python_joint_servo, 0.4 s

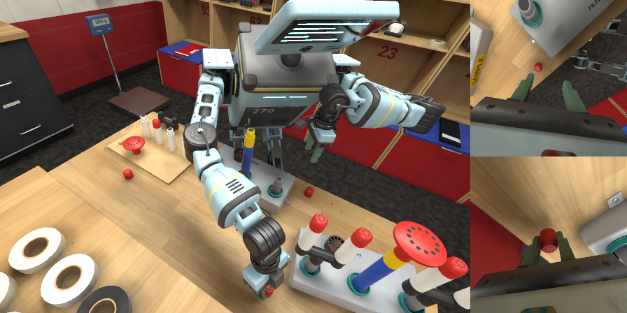R joints 117 17 -91 46 -92 68 -3, 737 -166 51, 24 14 -96, -53 85 -1, 32. L joints 129 25 -79 122 101 -98 3, 376 60 196, 1 0 -100, -99 11 -1, 57. Torso joints 306. Base. Camera 890 -320 705, -70 15 -70, 14 99 7
right.servo_j([2.046, 0.298, -1.583, 0.810, -1.610, 1.178, -0.047])
right.gripper.move(0.032)
left.servo_j([2.251, 0.430, -1.387, 2.138, 1.758, -1.712, 0.049])
left.gripper.move(0.057)
torso.move(0.306)
base.move(0.000, 0.000, 0.000)

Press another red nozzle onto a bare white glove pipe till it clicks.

right.servo_j([2.098, 0.484, -1.581, 1.200, -1.616, 1.237, 0.022])
right.gripper.move(0.000)
left.servo_j([2.256, 0.422, -1.374, 2.209, 1.783, -1.707, 0.131])
